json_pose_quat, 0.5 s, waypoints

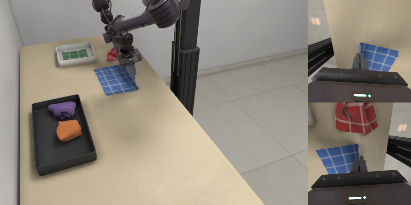R 286 -99 110, -22 6 -97, -98 1 22, 2. L 287 190 111, -22 -13 -97, 98 0 -22, 2. Base. Camera 634 1334 803, -30 -74 -60, -93 37 0
{"right": {"position": [0.286, -0.099, 0.110], "rotation": [0.059, 0.698, -0.707, -0.099], "gripper": 0.002}, "left": {"position": [0.287, 0.190, 0.111], "rotation": [0.030, -0.697, -0.706, 0.125], "gripper": 0.002}, "base": [0.000, 0.000, 0.000]}

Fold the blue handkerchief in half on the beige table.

{"right": {"position": [0.337, -0.105, 0.096], "rotation": [0.108, 0.689, -0.701, -0.147], "gripper": 0.003}, "left": {"position": [0.338, 0.184, 0.097], "rotation": [0.078, -0.687, -0.701, 0.173], "gripper": 0.003}}
